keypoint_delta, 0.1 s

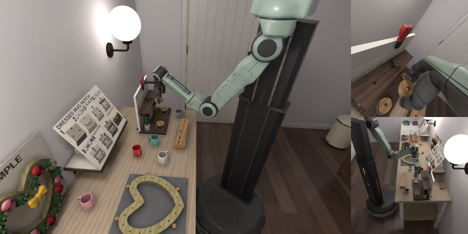R -121 646 1133, -1 100 0, -7 0 100, 53, tips 19 14 149, 31 84 150, 8 87 149, -13 50 73. Base. Camera 896, 0 58 81, 100 1 0

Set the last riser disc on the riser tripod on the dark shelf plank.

R473486542495501518500500489t501506500i499496500m500499500r500500500 B500500500
